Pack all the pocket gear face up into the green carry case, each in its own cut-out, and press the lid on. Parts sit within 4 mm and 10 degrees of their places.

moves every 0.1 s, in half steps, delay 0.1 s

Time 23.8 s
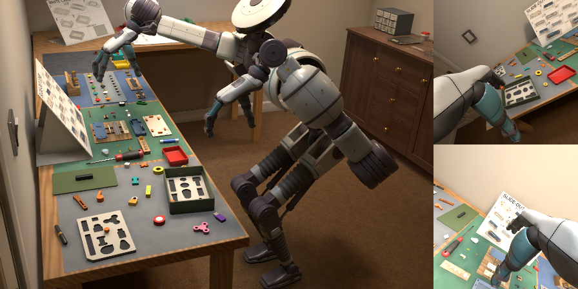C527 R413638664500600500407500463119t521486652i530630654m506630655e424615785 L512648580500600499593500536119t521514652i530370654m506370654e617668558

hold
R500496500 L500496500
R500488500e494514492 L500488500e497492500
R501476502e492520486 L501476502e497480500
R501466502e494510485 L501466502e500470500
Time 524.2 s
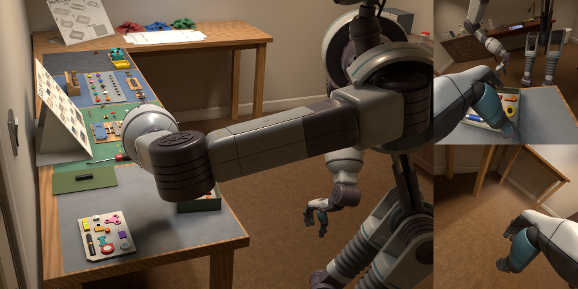C527 R605789639500600500459500591060t521518653i530598655m506598654e625651690 L487684555519595475421500439084t521514652i521372653m508446593e482611451

hold
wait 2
L491500494501488502500t500491502i500503501
L481502487502474503500t500487502i500507502
L472502478504460502500t500486501i500510502e521496437
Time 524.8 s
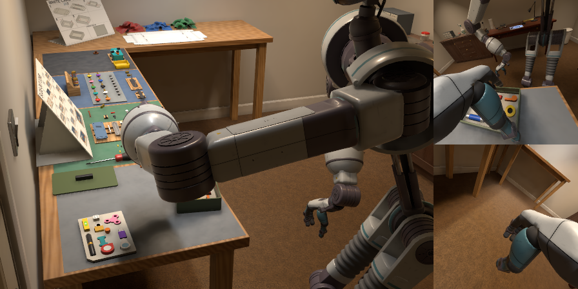C527 R605789639500600500459500591060t521518653i530598655m506598654e625651690 L486684554520595477424500435080t521509653i521372653m508446593e483611447

L468504474505452504500t500488500i500510501e527494426
L462502471505444506500t500490500i500510500e533494419
L464504472505442506500t500490500i500510500e536496417
L463502473505442506500t500491496i500510499e537492421
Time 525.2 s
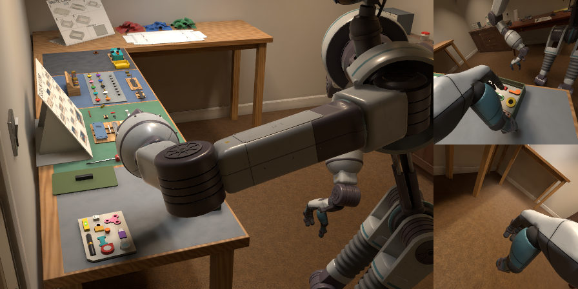C527 R605789639500600500459500591060t521518653i530598655m506598654e625651690 L479684550523596486452499412057t521493653i521387655m508446593e489609432

L464504472504442505500t501490489i500510496e537490426
L462502471502442506500t502490484i501510490e538484430
L463504470503442508500t502493487i502509486e537482436
L463502473501442509500t502494490i503509485e535476442
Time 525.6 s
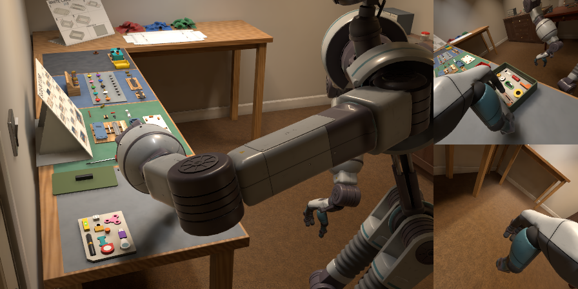C527 R605789639500600500459500591060t521518653i530598655m506598654e625651690 L471685544523597497491499400035t523479640i522401647m508446593e496606418

L466504473500442507500t501493495i503509490e531474450
L464502474499442508500t500491497i502509496e527470458
L464504472499442508500t500491499i501510499e524472465
L466502473499444508500i500505500
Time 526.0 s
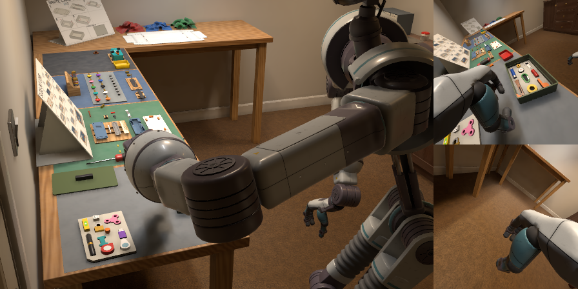C527 R605789639500600500459500591060t521518653i530598655m506598654e625651690 L464686539518598505532499405020t524470633i526413635m508446593e502601409

L466502473498444507500i500505500
L466504478498442507500t500501500
L463504477498442507500t499500500
L465504476495442506500t500498500
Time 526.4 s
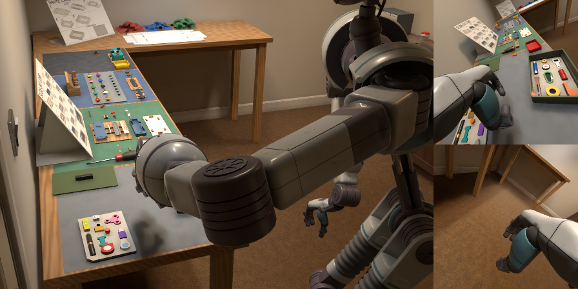C527 R606789639500600500459500591060t521518653i530598655m506598654e625651690 L456686534512599510567499426014t524467633i526419635m508446593e505602405

L463502477495442506500t500500499i500502500e503524500
L463502477495442506500t501498499i501504499m500500498e497522510
L463502477494442505500t500498500i500499500m500500501e490522517
L463504477492442503500i500500499m500499500e483522525
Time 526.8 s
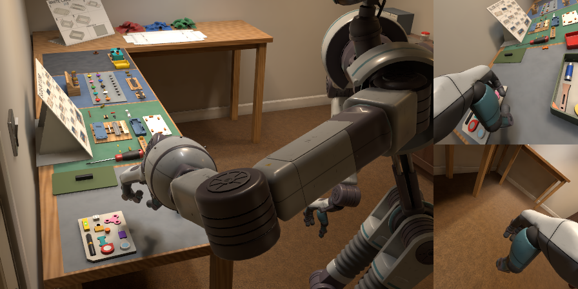C527 R605789639500600500459500591060t521518653i530598655m506598654e625651690 L448687529505599510591500459010t524465632i526422635m508446592e505607406

L465506479492442503500i500498501m500500501e476522532
L462502478491440504500i500499500e472520540
L462502478490440503500e470516544
L462502478491442501500e468512548
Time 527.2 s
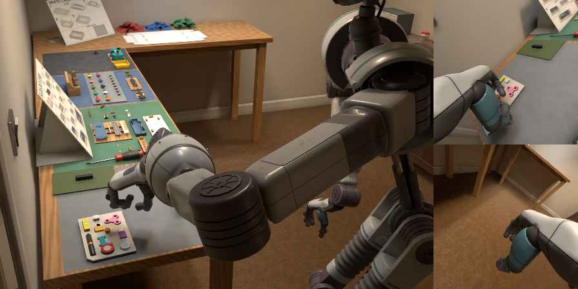C527 R605789639500600500459500591060t521518653i530598655m506598654e625651690 L441688524500600507600500500010t524463633i526420635m508446593e501611413

L462504478493444500500e468512551
L462506478492444499500e468514551
L463506477492448499500e471512548
L469510481493464500500
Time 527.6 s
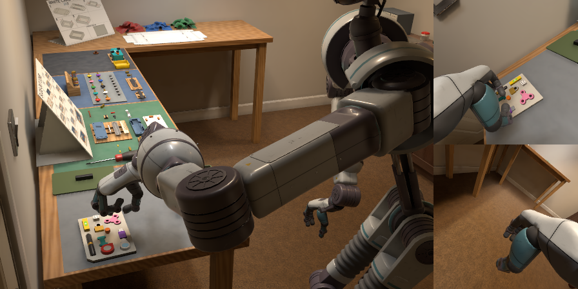C527 R605789639500600500459500591060t521518653i530598655m506598654e625651690 L433689519500600503592499539010t524463633i526420635m508446593e495614422

L473512483496478501500
L483510490497490500500
L494506495
hold
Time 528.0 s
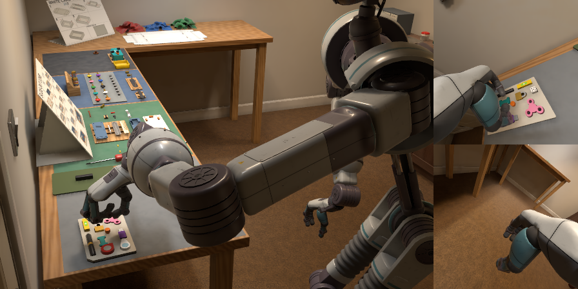C527 R605789639500600500459500591060t521518653i530598655m506598654e625651690 L428691516500600501586500552010t524463633i526420635m508446593e494615425

hold
hold
L494520502
L490540503
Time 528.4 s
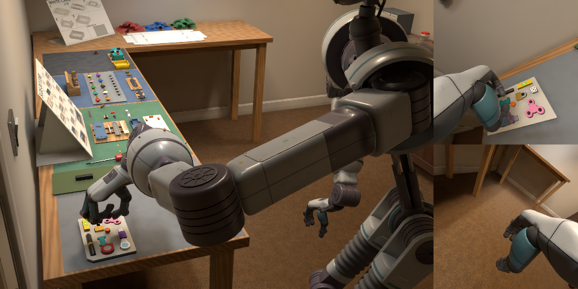C527 R605789639500600500459500591060t521518653i530598655m506598654e625651690 L427692516500600500586500552010t524463633i526420635m508446593e494615425

L491552501e498520514
L496546501
L500536500
L503524500
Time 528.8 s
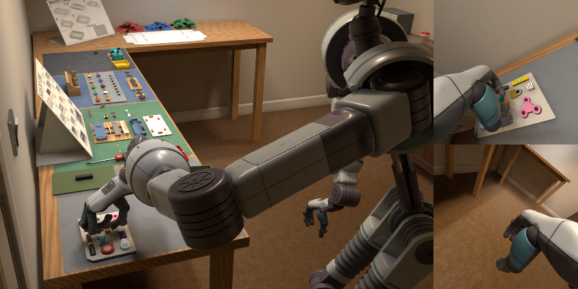C527 R605789639500600500459500591060t521518653i530598655m506598654e625651690 L426701516500600500586500552010t524463633i526420635m508446593e493619427

L500510500
L500508500
L500508500
Lt500501501i499499502
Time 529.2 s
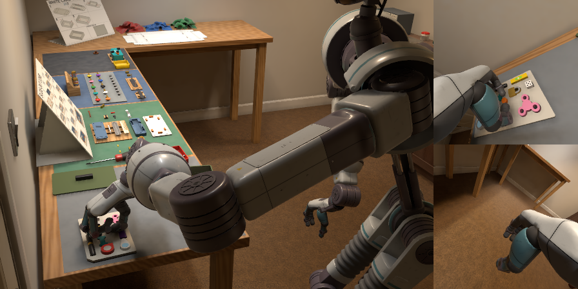C527 R606789639500600500459500591060t521518653i530598655m506598654e625651690 L426703516500600500585500552009t524463633i526420634m508446593e494620427

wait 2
L500504500
L500502500t500499500i500500501
Lt500496500i500504501
Lt500495500
L501502502t500501500i500504501
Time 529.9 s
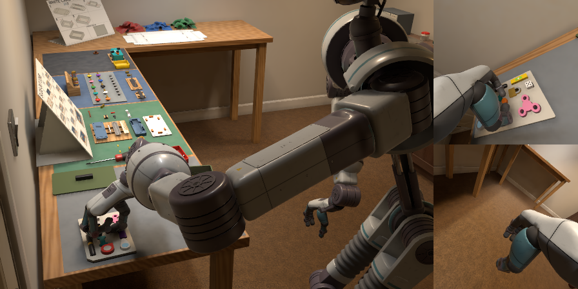C527 R606789639500600500459500591060t521518653i530598655m506598654e625651690 L426702516500600500585500552006t524462634i526423635m508446593e494620427

Li500505501
hold
Li500505500
Li500505500
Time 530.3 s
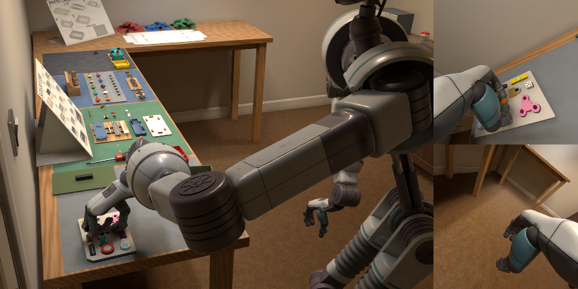C527 R605789639500600500459500591060t521518653i530598655m506598654e625651690 L426702516500600500585500552006t524463633i527429635m508446593e494620427

Li500505500
Lt500497499i500501499
Lt501492498i501503498m500500497
Lt501488496i501507496m500501496
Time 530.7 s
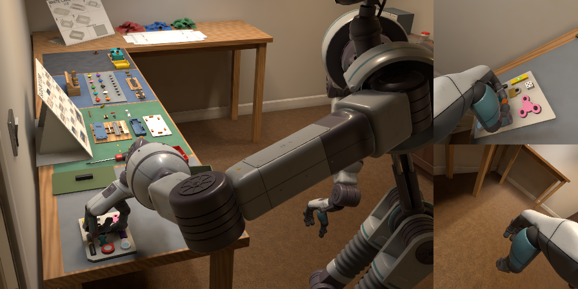C527 R606789639500600500459500591060t521518653i530598655m506598654e625651690 L426702516500600500585500552003t524462633i527431635m509446592e494620427

Lt501489496i501508496
Lt501489496i502509496m500500496
Lm500500496
Lm500500496
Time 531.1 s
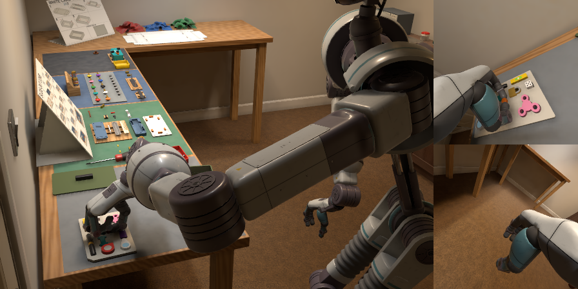C527 R605789639500600500459500591060t521518653i530598655m506598654e625651690 L426702516500600500585500552001t524461633i528431635m509446586e494620427

Lm500500496
hold
Lm500500496
L499498498
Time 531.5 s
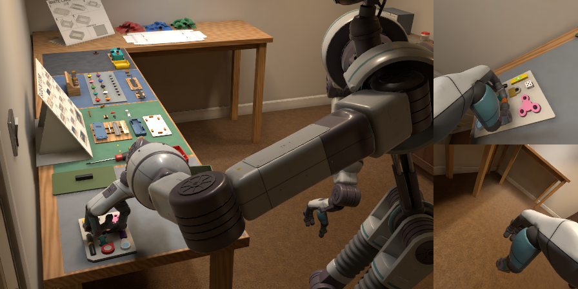C527 R605789639500600500459500591060t521518653i530598655m506598654e625651690 L427702516500600500585500552001t524461633i528431635m509446582e494620427

L499482498m500499497
L500460500e496478495
L500438500e495466494
L500428500i501510495m500499499e497466492
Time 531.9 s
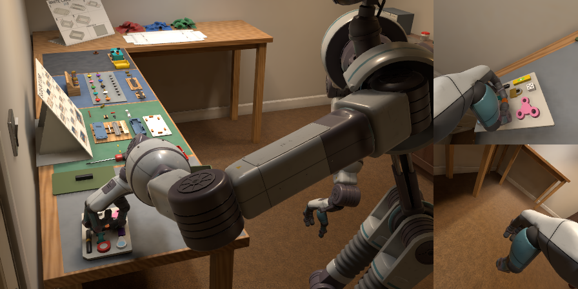C527 R605789639500600500459500591060t521518653i530598655m506598654e625651690 L426696516500600500586500552001t523460633i528431636m509445579e493617426

L501440502e498474494
L500458500e498482497
L502480499e497490500
L500490500
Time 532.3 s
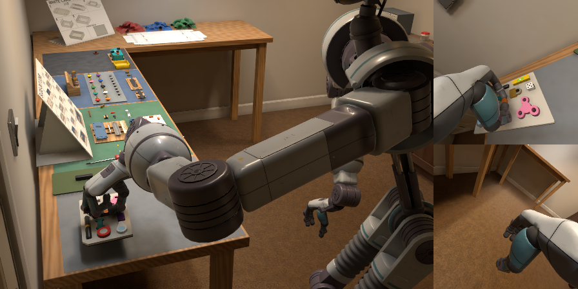C527 R606789639500600500459500591060t521518653i530598655m506598654e625651690 L427687516500600500586500552002t523460633i527431636m509444578e493613425

hold
hold
L500498500
hold
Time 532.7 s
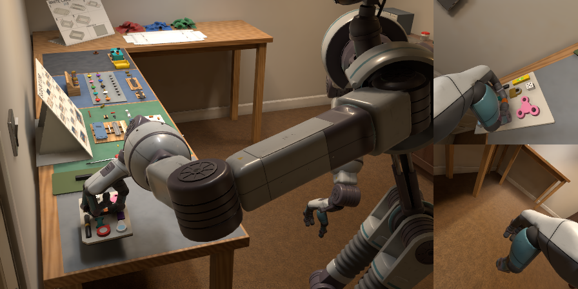C527 R605789639500600500459500591060t521518653i530598655m506598654e625651690 L427686516500600500586500552002t523460633i527431636m509444578e493612425

hold
Le492472503
L500498500e486446508
Le483430510
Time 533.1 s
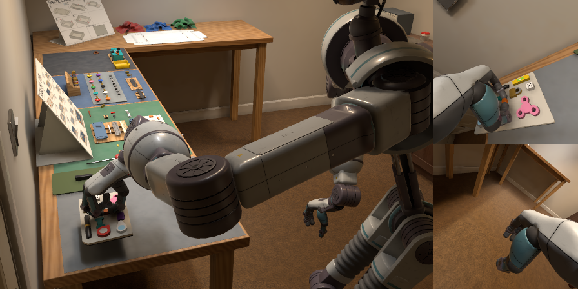C527 R605789639500600500459500591060t521518653i530598655m506598654e625651690 L426686516500600500586500552002t523460633i527431636m509444578e492607426

L499496498e483430515
L499498498500498500500e485430516
L499494498e485428521
Le487430522
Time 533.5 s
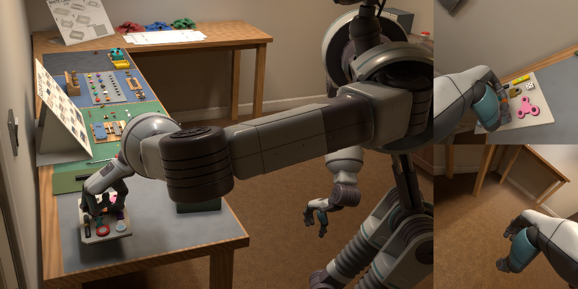C527 R605789639500600500459500591060t521518653i530598655m506598654e625651690 L426686516500600500585500552002t523460633i527431636m509444578e488593429

Le489428525
L500496500e490428530
Le490428534
L499498498e492430536
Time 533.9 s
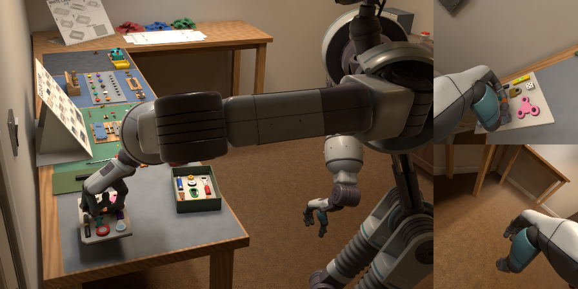C527 R605789639500600500459500591060t521518653i530598655m506598654e625651690 L427686516500600500585500552002t523460633i527431636m509444578e486578435

Lt503490496i502510494e494426539
L499494498e494428546
Le497430547
L500496500e497432554
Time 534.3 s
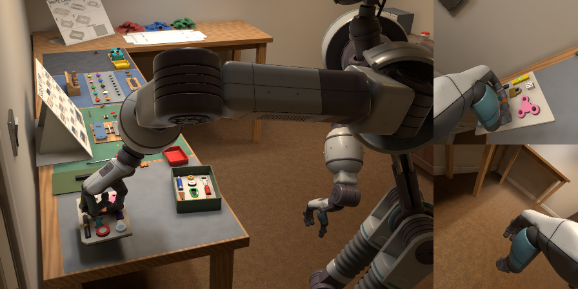C527 R605789639500600500459500591060t521518653i530598655m506598654e625651690 L427686516500600500585500552002t524460633i527431636m509444578e485564444

Le499430560
L500496500e500444554
L500494500498500501500e502464533
hold
